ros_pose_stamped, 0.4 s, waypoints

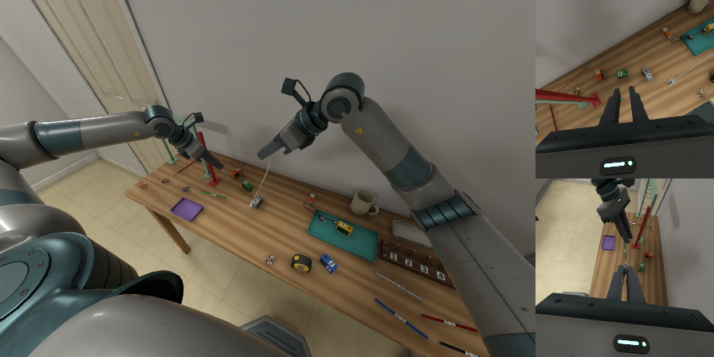R 513 224 392, 5 67 -74, 100 -8 0, 10. L 536 440 252, 45 -21 -87, -42 -91 0, 21. Base. Head 25 45. Camera 132 32 715, 64 30 -71, 42 -91 0
right_pose: {position: {x: 0.5125, y: 0.2236, z: 0.3921}, orientation: {x: -0.684, y: -0.633, z: -0.267, w: 0.245}}
right_gripper: {position: 0.0097}
left_pose: {position: {x: 0.5363, y: 0.4398, z: 0.2519}, orientation: {x: 0.944, y: -0.208, z: 0.251, w: 0.053}}
left_gripper: {position: 0.0207}
base: {forward: 0.0000, left: 0.0000, turn_left: 0.000}
head: {pan: 0.435, tilt: 0.787}

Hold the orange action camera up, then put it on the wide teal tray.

right_pose: {position: {x: 0.5092, y: 0.2309, z: 0.3922}, orientation: {x: -0.684, y: -0.635, z: -0.266, w: 0.241}}
right_gripper: {position: 0.0001}
left_pose: {position: {x: 0.5333, y: 0.4463, z: 0.2504}, orientation: {x: 0.944, y: -0.207, z: 0.253, w: 0.055}}
base: {forward: -0.0012, left: -0.0081, turn_left: -0.035}
